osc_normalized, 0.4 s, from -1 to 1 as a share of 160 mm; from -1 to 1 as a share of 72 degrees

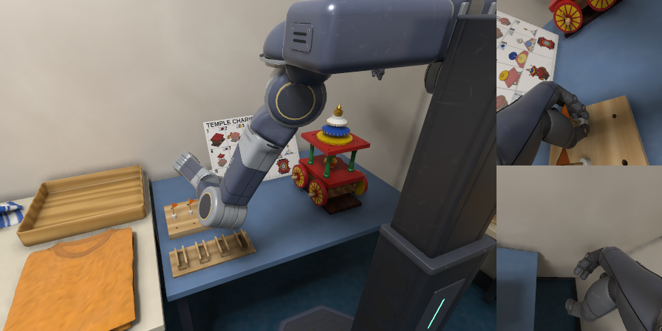R 513 -420 402, -1 0 -100, 87 -50 -1, 42, tips 15 18 124, 23 76 125, 6 75 125, -10 40 66, -21 39 60. L 455 274 0, 0 0 -100, -33 95 0, 6, tips 15 -35 124, 24 -54 125, 6 -57 125, -10 -40 65, -21 -39 58. Base. Camera -343 458 625, 82 -30 -49, -35 -94 -2

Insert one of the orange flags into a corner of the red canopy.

[0.000, 0.000, 0.000, 0.000, 0.000, 0.000, 0.13, 0.000, 0.000, 0.000, 0.000, 0.000, 0.000, 0.000, 0.000, 0.000, 0.000, 0.000, 0.000, 0.000, 0.000, 0.000, 0.008, -0.106, 0.234, 0.000, 0.000, 0.000, 1.00, 0.000, 0.000, 0.000, 0.000, 0.000, 0.000, 0.001, 0.006, -0.004, 0.000, 0.001, -0.016, 0.000, -0.007, -0.011, 0.000, 0.000, 0.000]
